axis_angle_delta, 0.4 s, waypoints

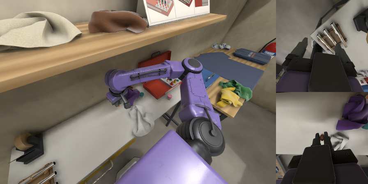R 428 -146 117, 23 4 -97, 15 -99 -1, 16. L 319 380 121, -1 0 -100, 64 -77 0, 94. Base. Head -38 48. Camera 112 -48 555, 53 -41 -74, -62 -79 0

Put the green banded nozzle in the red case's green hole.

right position: -0.6 -17.6 0.4; rotation: -0.08 0.09 -0.99 5.0; gripper: 0.0
left position: 0.0 0.0 0.0; rotation: 1.00 -0.01 -0.07 0.1
base: 0.0 0.0 0.0
